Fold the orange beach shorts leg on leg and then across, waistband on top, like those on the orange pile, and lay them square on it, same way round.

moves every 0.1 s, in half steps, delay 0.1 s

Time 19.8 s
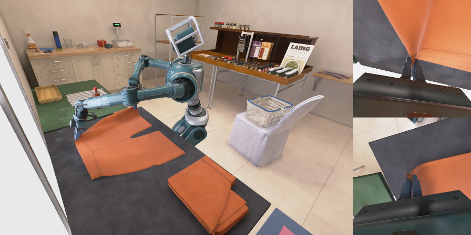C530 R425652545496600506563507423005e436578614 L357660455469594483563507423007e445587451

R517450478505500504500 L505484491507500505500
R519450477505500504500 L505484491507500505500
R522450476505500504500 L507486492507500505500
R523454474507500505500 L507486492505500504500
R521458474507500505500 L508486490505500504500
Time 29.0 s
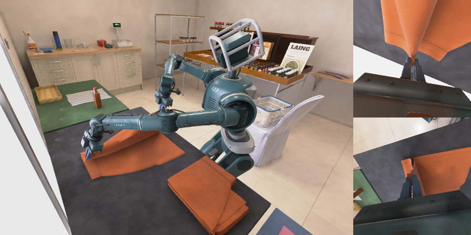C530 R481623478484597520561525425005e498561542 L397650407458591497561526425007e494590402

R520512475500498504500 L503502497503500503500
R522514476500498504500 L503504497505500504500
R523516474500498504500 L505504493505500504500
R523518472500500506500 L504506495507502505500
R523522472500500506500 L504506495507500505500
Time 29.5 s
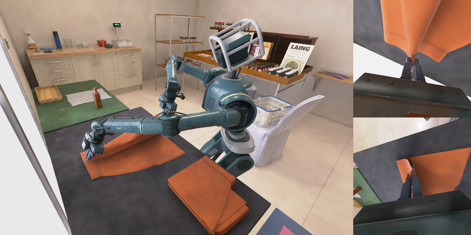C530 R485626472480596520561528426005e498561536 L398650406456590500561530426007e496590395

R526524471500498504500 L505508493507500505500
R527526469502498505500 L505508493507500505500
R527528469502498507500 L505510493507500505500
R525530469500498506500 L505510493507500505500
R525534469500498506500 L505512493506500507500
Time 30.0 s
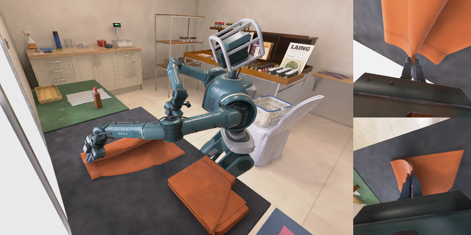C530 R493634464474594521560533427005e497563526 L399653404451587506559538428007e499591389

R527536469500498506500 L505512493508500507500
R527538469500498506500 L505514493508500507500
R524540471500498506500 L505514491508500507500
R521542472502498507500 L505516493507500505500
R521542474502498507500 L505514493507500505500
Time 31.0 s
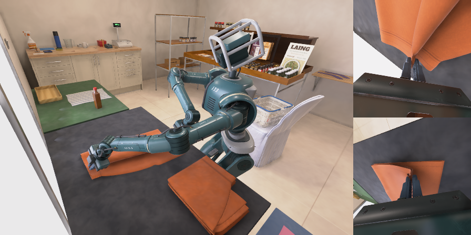C530 R504654450463590522558541429005e501573504 L402660400442580516554553434008e505596378

R511528487500500504500e502546484 L503510497505500504500
R511526489e503540486 L504510495505500504500
R508526490501498503500e501542492 L504510495505500504500
R507520492e500540494 L501508496
R507520494501500503500e501542496 L501508498503500503500e501504498
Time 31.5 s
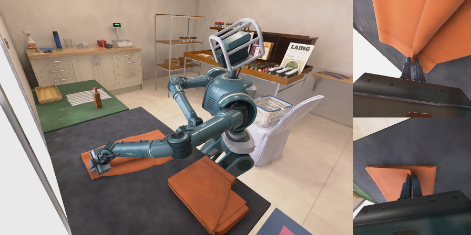C530 R506662447460589522557543430005e501584500 L403663399439577520552558437008e507599375

R503512497e501528498 Le501504496
Re499508502
hold
hold
L500500500
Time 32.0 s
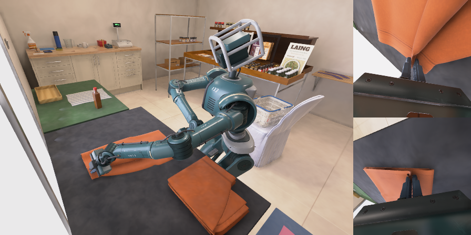C530 R507664446459588523556544430005e501590499 L403664399438576521551559437008e507599375

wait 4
R503500497500498500506 L500500500500500500510
R503500497500498500512 L503500499
R504500495498498499500e499506504 L503498497499502497500
R504500495498500499508e499510504 L504498495497502497505
R505500493498500499500e499510502 L504498495495500496500
R505498491497500497506e499508502 L505500493495500496507
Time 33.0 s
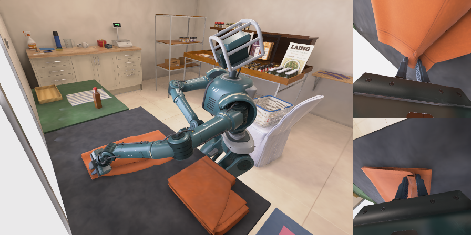C530 R507664446459589522557543431021e501591499 L404663399439577521551558437022e507599375

R508498490496500494500e498506506 L506500489490500492500
R511500489493502491506e496506509 L509502486485500488506
R512502485490502488500e496510511 L512502485480500484500
R513500483487502484506 L515502482477500481506
R515500482487502484500 L516500480477500483500
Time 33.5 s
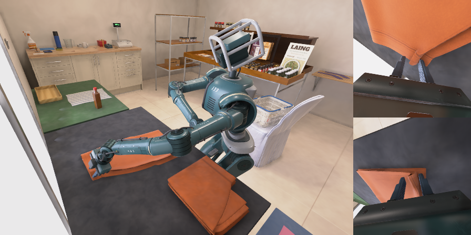C530 R510664443465592517559535428035e501593500 L406663396446584512556546431035e506596376

R516498480486500486504 L517498478480498484504
R517496478487500489500 L518496481484500485500
R517494477487500489504 L517494478485500488504
R517492477489500489500 L519494477486500491500
R514492480488500491500 L520492480490500492500
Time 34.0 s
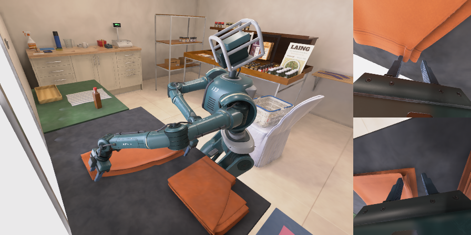C530 R514663437477597505562519424049e500596503 L410663390459591497561525425049e504592379

R510490485490500492500 L518488486492500493500
R505488491492500493505 L514488490492500493505
R500482496493500495500 L513482494492500493500
R497476497493500495500 L514476497492500493500
R497470497493500495500 L516468497493500495500
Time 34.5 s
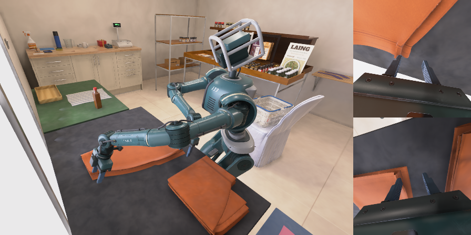C530 R516660434484599497563508423054e499596505 L415660387465593489562514423054e504588377

R494466498493500495504 L515464499493500495504
R491460496495500496500 L515458499493500495500
R488456498497500497500 L516454502495500496500
R486452497497500497500 L516448504497500497500e507468492
R485452499 L515450506497500497500e506466496
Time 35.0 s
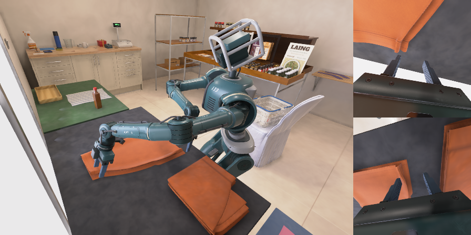C530 R514650433488599492563501423058e498593509 L419649387469594484563507422058e506582375

R491468501 L509468504
R497488501500500500503 L504488500501500498503
hold
hold
hold
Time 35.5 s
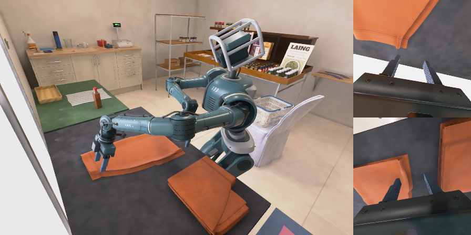C530 R513643433489599491563500423061e497590510 L421642387471594483563505422061e507578374

hold
R497514507503500497500 L485516511496500499500
R494526515504500495500 L471528521
R493532519505500493500 L465536525494500498500
R496530518505500493500 L468532522496498499500
R496530516505500493500 L473530520496498499500
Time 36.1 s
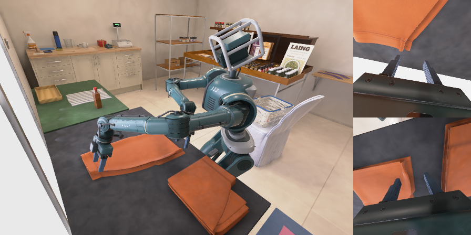C530 R512647435492599493564500423061e497592512 L416647390472594480563503422061e502581381

R497528514504500495500 L475530514496500499500
R498528512e500520504 L479530509
R499528508503500499500e500520504 L483528504
R499528508e501516503 L487528501500500500500
R498528506e501514503 L490528498
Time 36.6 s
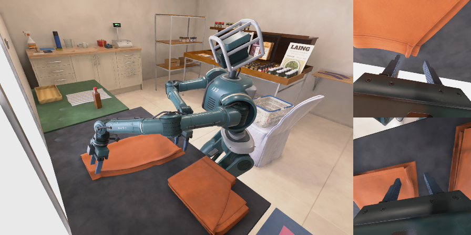C530 R511655439496600497563500423061e496597514 L410655394473594478563500423061e497588392

R500530504 L493530497
R501530503 L493528497
R501526503 L494524500
R501522503 L494520498
R502516501 L498514499
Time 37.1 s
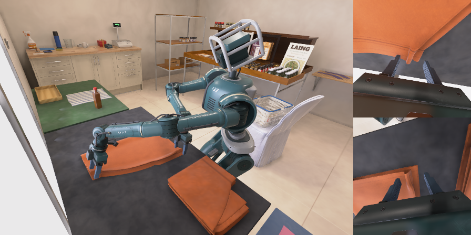C530 R511663440496600497563500423061e497600515 L408662393473594478563500423061e495594398

R503508499 L501508496
R507504494 L505504491
R511502489 L507502488
R513502483 L510500485
R513502483 L513500483
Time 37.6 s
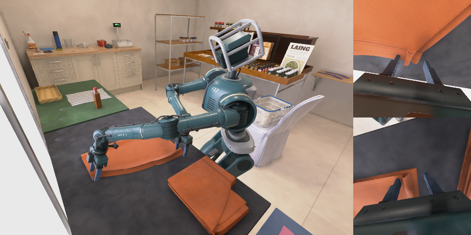C530 R512665439496600497564500423061e497602513 L408665392473594478563500423061e496595397

R515500484 L515500484
R515500484 L514500486
R513500483 L512500485
R513500483 L513500483e505488481
R512500485 L513500483
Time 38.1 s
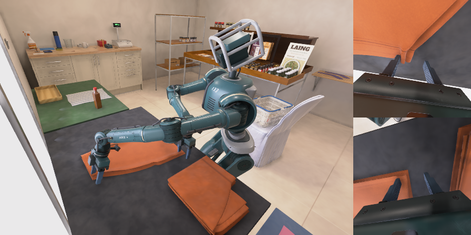C530 R516665434496600497564500423061e499602508 L412665388473594478563500423061e498593390

R512498485 L512500485
R509498488 L509500486
R508498490 L509498488
R505496493 L507496492
R503492497 L507492494
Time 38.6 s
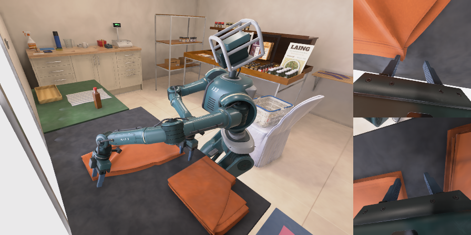C530 R519665431496600497563500423061e500602505 L415664384473594478563500423061e500591385

R501484496 L506488496
R503480497 L506482496
R503476499 L505478498
R502476501 L505478498
R500484500 L504486501
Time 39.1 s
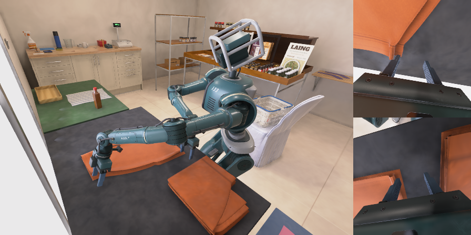C530 R519661430496600497564500423061e500600504 L416661383473594478563500423061e502588382

hold
hold
hold
R489490500500504500500 L500492506500504500500
R480478501501508498500 L499484515500508500500
R474468501501510498500 L499478521500510500500
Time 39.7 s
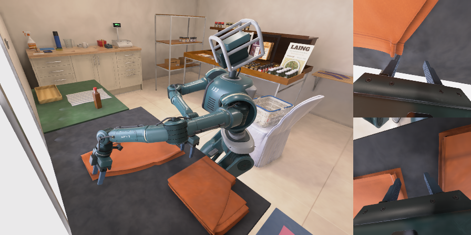C530 R519658430496600497563500422061e500599504 L417658384473594478562500422061e502587381

R470462501501510498500 L500476523500512500500
R465456502500512500500 L500472528499516502500
R463454501501514498500 L499468530499518502500
R460452500501514498500 L499468532500518500500
R457448501501514498500e496482505 L498466533500518500500e502478501
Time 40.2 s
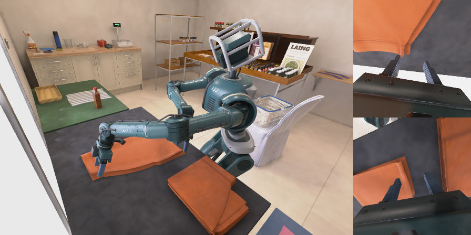C530 R511648431497600498554500416061e499593506 L417651390470593482552500415061e503583379

R456446503501514498500 L499466536499518502500e501472503
R458448503501516498497 L500464534499518502503e499478502
R459450502503516499500 L501466532500518500500
R461454500503514499500 L499470530500518500500
R466456500500512500500 L499472530499516502500
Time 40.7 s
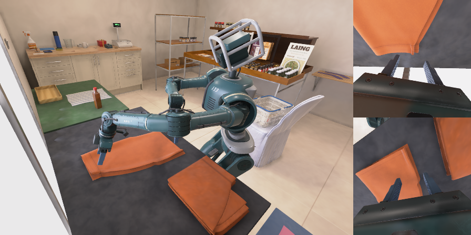C530 R499634431499600499542499409058e498587507 L416642399466593487537500407064e504578380

R468460501500510500500e502470501 L500472528499514502500
R471466502501510498500e503472499 L500476522500512500500
R478474500501508498500e503478497 L500482517500510500500
R487486500 L498490510
R496494500 L498496506500502500500
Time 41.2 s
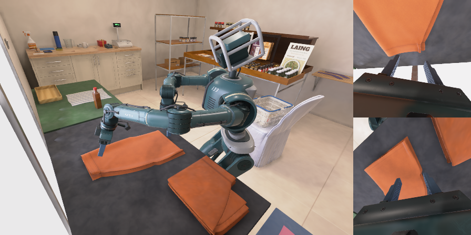C530 R491624432501600499533499406058e499580506 L416636405464593490525500403064e504575380

L500500500
hold
hold
L500500500 B502497504
B505493512
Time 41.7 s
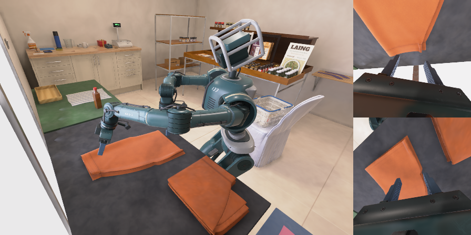C530 R491623432500600499533499406058e499580506 L416635406464593491524500403064e504575380

B508488521
B512483529
B515478537
B518475544
B520472550
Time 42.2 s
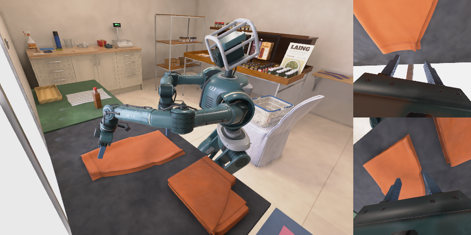C530 R490623431500600500541499409058e492580506 L418635399465593488533500405064e507575381

B523468555
B525466559
B526465562
B527464564
B527464565
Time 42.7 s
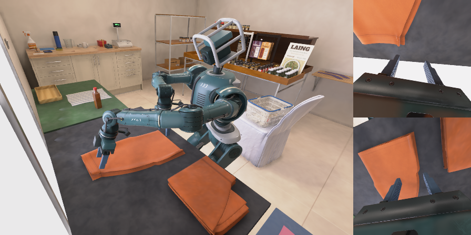C530 R488623429500600500559499419058e475580503 L424635383468593481551500414064e516575384

B527464564
B526465561
B524467558
B522469554
B520472549
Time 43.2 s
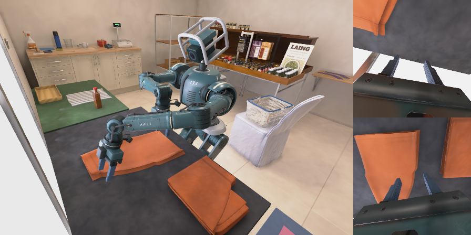C530 R487623427501600500576499435058e457580495 L435635368473593474570500428064e524575389

B518476543
B515480536
B511484528
B507488520
B504494510
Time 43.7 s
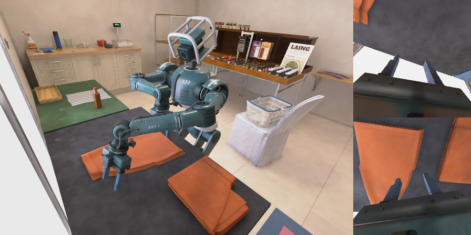C530 R486623425501600500585499447058e446580488 L444635358477593470580500440064e529575393

hold
hold
hold
hold
hold
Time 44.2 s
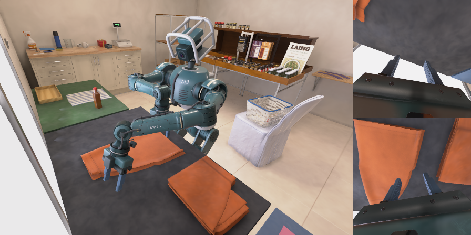C530 R486623425501600500586499448058e445580487 L445635358478593470581500441064e529575393

R491504501501506498500 L497502503500502500500
R482506502500514496500 L493504506499506502500
R476508502500518496500 L490506509499508502500
R475508499498518493500 L493506508501508503500
R475508499498520493500 L492506510502508501500
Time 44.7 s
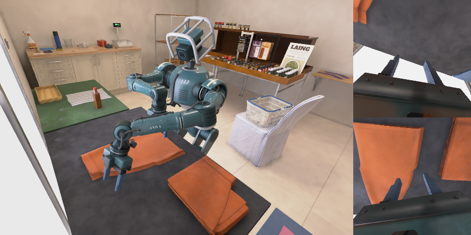C530 R483624425503600500581497441058e442581488 L444636359476592470579500438064e529576393

R471508502500522494500 L490506509500510500500
R471510502500522494500 L488506510499510502500
R468512501498522493500 L489506511501510503500
R466512500498524493500 L489508511501510503500
R465512502499526491500 L487508512501512503500
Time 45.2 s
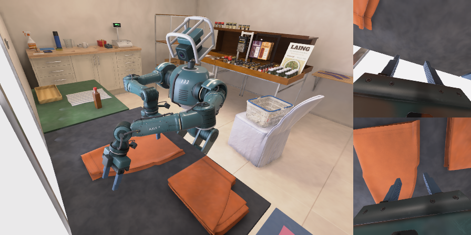C530 R475627425509600497568492427058e436584492 L441637361472592473573502432064e529577393

R463512501499528491500 L486508514499512502500
R461512500499530491500 L486508514499512504500
R461512502499530491500 L486508514500514504500
R459512502500530489500 L486508514501514503500
R457514501500532489500 L484508515501514503500
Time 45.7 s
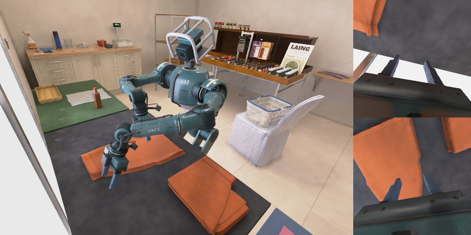C530 R465630426516599493546487412058e429588498 L438640365467591477565504424064e528579393

R455516500499532491500 L483510517501514503500
R455514500499532491500 L485510516501514503500
R455514500500534489500 L485510516500514504500
R453516499500536489500 L483508517500516504500
R451516499500534489500 L483510517501516503500
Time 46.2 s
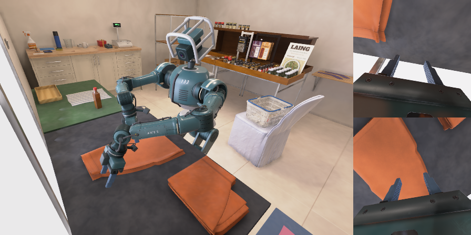C530 R454634426522597487516483403058e423592505 L434642369462591482554506416064e527581393

R451514501498536489500 L483510517499516502500e492504503
R451516501498536489500 L483510517499516504500e490500503
R449516500498536489500 L482508519500516504500e495506502
R449516500500536489500 L483510517501516503500
R449516500500536489500 L483512517501516503500
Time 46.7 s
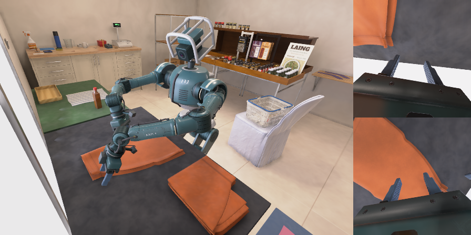C530 R440638426527594478482483403058e418596512 L429644374457589488541507409064e525583394

R449516498498536489500 L485512518500516504500
R451516499498536489500 L485508518500514504500
R451514501500536489500 L485510518501514503500
R449514500499536491500 L482510519501516503500
R449516500499536491500 L482510519500516504500
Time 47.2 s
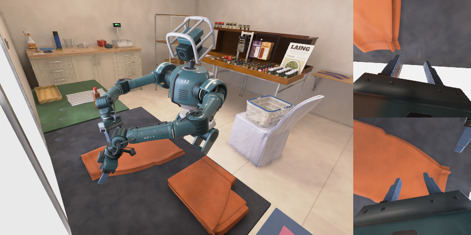C530 R427642426527591468449486415058e415600518 L425647378453588495528509404064e523587395

R451516501500534489500 L485510518500516504500
R449514500498534489500 L485510516501516503500
R451514499498534489500 L485508516501514503500
R453514499499534491500 L485510518499514502500
R453514499499532491500 L485508516499514504500
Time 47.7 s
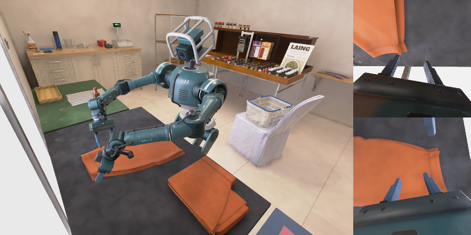C530 R413646426524588459424491436058e414603522 L420650383451587502513510401064e520591396

R453512499499530491500 L485508516500514504500
R455512500499530491500 L488508515501512503500
R460512500499530491500 L488508515501512503500
R460512500499528491500 L488508515501512503500
R460512500498526493500 L489508513499512502500
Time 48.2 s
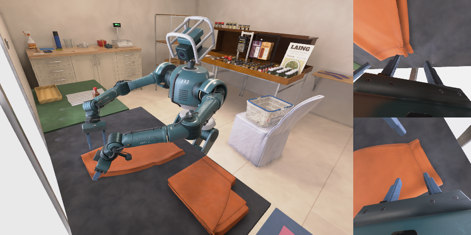C530 R401650426519586452408498460058e413605524 L417652387449585509501510401064e518594398

R461512500498526493500 L489506513499512502500
R463510501500526494500 L489506513501512503500
R466508500500522494500 L489508513501510503500
R470508499498520493500 L489506511499508502500
R470510501498520493500 L492504510499508502500
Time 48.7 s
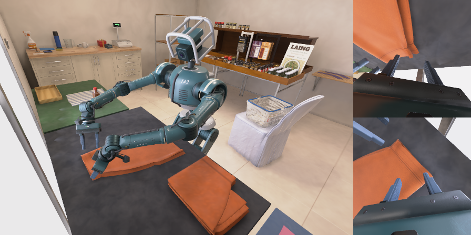C530 R391653426513585448402505483058e414606524 L414654391448584514490511401064e514597400

R471510502500520496500 L492504510501508503500
R475508499500518496500 L493506508501508503500
R478508500500516496500 L493504508499508502500
R487504500
L499502502
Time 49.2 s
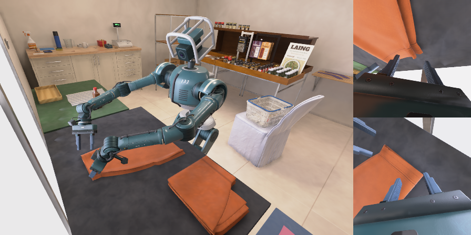C530 R384655427509583446401510499058e414606523 L412655393448583518482510402064e512599402

R500498500500500500500
R500500500
hold
R501506498 L497504501
R500510496 L494510500
